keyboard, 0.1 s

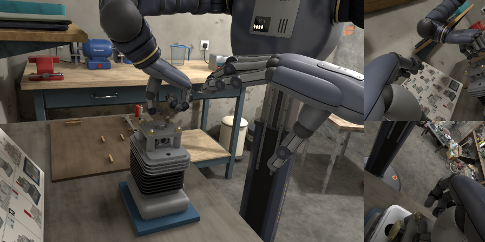R -14 215 575, 1 100 0, 92 -1 40, 12, tips 17 28 107, 17 66 108, 6 43 74, -10 40 66, -21 39 60. L 90 121 320, -51 76 40, 60 65 -47, 96, tips 15 12 123, 21 -106 124, 4 -107 125, -13 -107 121, -28 -103 103. Base. Camera 1286, 3 36 93, 100 -7 0

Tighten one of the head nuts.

R> f6 q1
